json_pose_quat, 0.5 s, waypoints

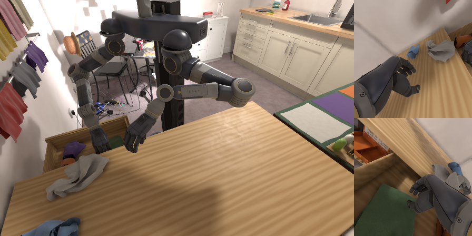R 433 -16 719, 3 10 -99, 37 92 10, 22, tips 15 28 124, 21 65 126, 4 65 125, -12 65 121, -28 67 109. L 410 229 923, 25 -4 -97, -95 15 -26, 39, tips 14 -20 124, 21 -74 126, 4 -74 125, -13 -75 122, -28 -77 110. Base. Camera 652 627 1449, -59 -45 -67, -58 81 -3
{"right": {"position": [0.433, -0.016, 0.719], "rotation": [0.008, 0.187, 0.981, 0.051], "gripper": 0.022, "thumb": [0.015, 0.028, 0.124], "index": [0.021, 0.065, 0.126], "middle": [0.004, 0.065, 0.125], "ring": [-0.012, 0.065, 0.121], "little": [-0.028, 0.067, 0.109]}, "left": {"position": [0.410, 0.229, 0.923], "rotation": [0.083, -0.644, 0.754, -0.100], "gripper": 0.039, "thumb": [0.014, -0.020, 0.124], "index": [0.021, -0.074, 0.126], "middle": [0.004, -0.074, 0.125], "ring": [-0.013, -0.075, 0.122], "little": [-0.028, -0.077, 0.110]}, "base": [0.000, 0.000, 0.000]}

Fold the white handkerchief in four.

{"right": {"position": [0.430, -0.031, 0.775], "rotation": [0.014, 0.226, 0.972, 0.059], "gripper": 0.026, "thumb": [0.015, 0.026, 0.124], "index": [0.021, 0.068, 0.126], "middle": [0.004, 0.068, 0.125], "ring": [-0.012, 0.068, 0.121], "little": [-0.028, 0.070, 0.109]}, "left": {"thumb": [0.015, -0.020, 0.124], "index": [0.021, -0.073, 0.126], "ring": [-0.013, -0.074, 0.122], "little": [-0.028, -0.077, 0.109]}}
